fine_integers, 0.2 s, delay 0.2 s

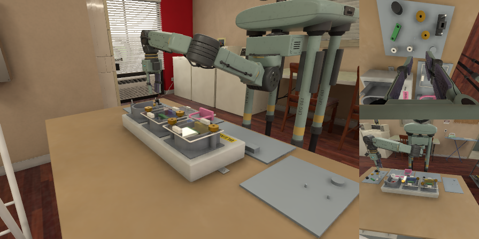R 561 -388 104, 0 0 -100, -100 -3 0, 30. Base. Camera 1073 501 309, -56 -75 -34, -79 61 -3
56050,-38764,10448,-22479,21913,4,3006,0,0,0

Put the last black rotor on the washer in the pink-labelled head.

50443,-45452,7414,-21887,22574,11,3006,-4,5,0
